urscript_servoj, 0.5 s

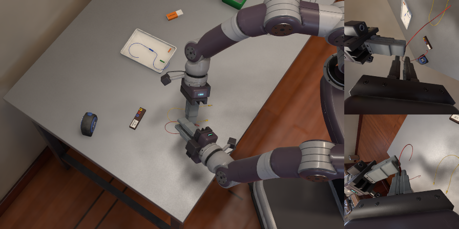R joints 17 30 37 74 54 50 118, 530 -190 179, 23 57 -79, 14 -82 -56, 4. L joints -22 41 55 48 120 53 -92, 561 -175 191, 38 -89 -26, 42 42 -81, 14. Torso joints 777. Camera 726 368 1590, -9 -38 -92, -97 24 0
servoj([0.2998, 0.5283, 0.6444, 1.2997, 0.9448, 0.8643, 2.0630]) # right
rq_move(245) # right
servoj([-0.3786, 0.7171, 0.9613, 0.8349, 2.1002, 0.9167, -1.6049]) # left
rq_move(218) # left
set_torso([0.777])

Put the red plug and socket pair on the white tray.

servoj([0.3581, 0.4915, 0.6616, 1.3271, 0.8698, 0.8664, 1.9404]) # right
rq_move(255) # right
servoj([-0.3298, 0.7263, 0.7966, 0.9376, 1.6869, 0.8717, -1.2249]) # left
rq_move(210) # left
